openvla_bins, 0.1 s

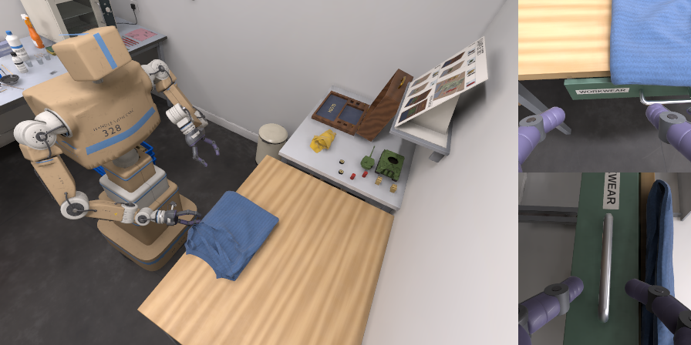R -281 211 1202, 99 6 14, 14 -65 -75, 36, tips 0 -27 146, 0 26 146. L -215 -64 1165, 55 77 33, -51 62 -60, 70, tips 0 44 146, 0 -43 147. Base. Camera 1795, 10 -65 -75

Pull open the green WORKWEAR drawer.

129 128 129 128 129 127 73 128 128 128 128 128 128 128 128 128 128 128 128 142 128 128 128 128 128 128 128 128 128
